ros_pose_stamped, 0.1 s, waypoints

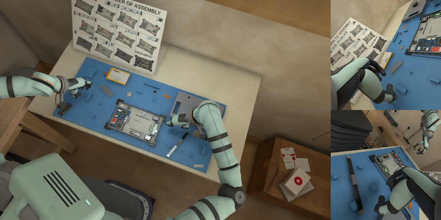R 506 -173 41, 1 0 -100, -22 98 0, 19, tips 14 17 91, 14 61 91, 6 36 62. L 484 235 95, 0 -1 -100, -91 42 0, 14, tips 14 -21 91, 14 -58 91, 5 -37 62. Base. Camera 197 -206 996, 35 10 -93, 36 -93 3
right_pose: {position: {x: 0.5058, y: -0.1728, z: 0.0408}, orientation: {x: -0.111, y: 0.994, z: 0.001, w: 0.003}}
right_gripper: {position: 0.0189}
right_thumb: {thumb_x: 0.0135, thumb_y: 0.0173, thumb_z: 0.0906}
right_index: {index_x: 0.0140, index_y: 0.0614, index_z: 0.0913}
right_middle: {middle_x: 0.0056, middle_y: 0.0362, middle_z: 0.0619}
left_pose: {position: {x: 0.4842, y: 0.2347, z: 0.0945}, orientation: {x: 0.538, y: -0.843, z: 0.003, w: 0.001}}
left_gripper: {position: 0.0142}
left_thumb: {thumb_x: 0.0143, thumb_y: -0.0206, thumb_z: 0.0906}
left_index: {index_x: 0.0142, index_y: -0.0582, index_z: 0.0913}
left_middle: {middle_x: 0.0054, middle_y: -0.0366, middle_z: 0.0622}
base: {forward: 0.0000, left: 0.0000, turn_left: 0.000}

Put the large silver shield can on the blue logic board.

right_pose: {position: {x: 0.5142, y: -0.2215, z: 0.0403}, orientation: {x: 0.011, y: 1.000, z: -0.001, w: -0.002}}
right_gripper: {position: 0.0184}
right_thumb: {thumb_x: 0.0136, thumb_y: 0.0175, thumb_z: 0.0916}
right_index: {index_x: 0.0139, index_y: 0.0615, index_z: 0.0913}
right_middle: {middle_x: 0.0056, middle_y: 0.0365, middle_z: 0.0615}
left_pose: {position: {x: 0.4843, y: 0.2345, z: 0.0945}, orientation: {x: 0.538, y: -0.843, z: 0.002, w: 0.000}}
left_gripper: {position: 0.0148}
left_thumb: {thumb_x: 0.0143, thumb_y: -0.0203, thumb_z: 0.0906}
left_index: {index_x: 0.0144, index_y: -0.0582, index_z: 0.0913}
left_middle: {middle_x: 0.0055, middle_y: -0.0363, middle_z: 0.0609}
base: {forward: -0.0006, left: 0.0000, turn_left: 0.000}
